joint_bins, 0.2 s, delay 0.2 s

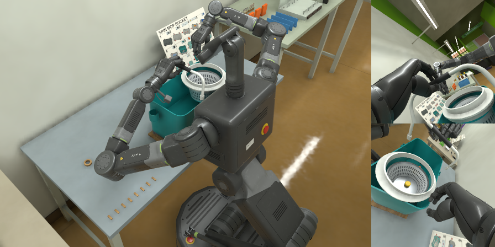R joints 114 70 -90 91 -52 87 119, 452 -330 985, 0 0 -100, 7 100 0, 18, tips 15 30 124, 24 63 125, 7 63 125, -10 40 66, -22 39 60. L joints 64 36 -54 124 115 -16 -35, 372 -81 1069, 4 -92 -39, -6 39 -92, 12, tips 14 -34 124, 24 -60 125, 7 -61 125, -10 -43 56, -22 -41 51. Torso joints 194. Base. Camera -377 753 1848, 46 -53 -71, -76 -65 0

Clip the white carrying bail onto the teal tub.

128 128 128 128 128 128 128 48 128 128 128 128 128 128 128 128 128 128 128 128 128 128 128 110 119 139 125 135 116 108 0 128 128 128 128 128 128 128 128 128 128 128 128 128 128 128 128 128 128 128
